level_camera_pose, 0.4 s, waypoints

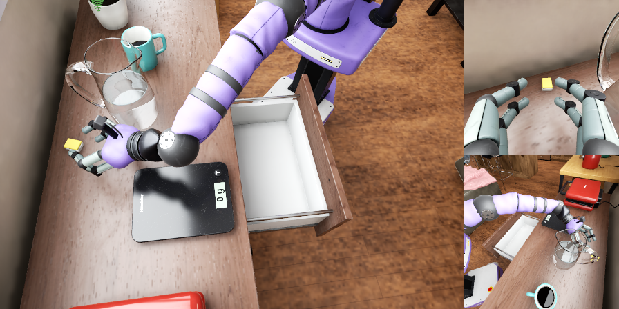R -301 556 296, -88 42 21, 24 0 97, 44, tips 19 -30 147, 18 30 147, -18 30 147, -18 -30 147. Camera 1401, 4 89 45, 100 -4 0
R425639324412542521524500597044t500500500i500500500m500500500r500500500

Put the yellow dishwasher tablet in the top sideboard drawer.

R413645329410541516517500598042t500501500i500499500r500501500
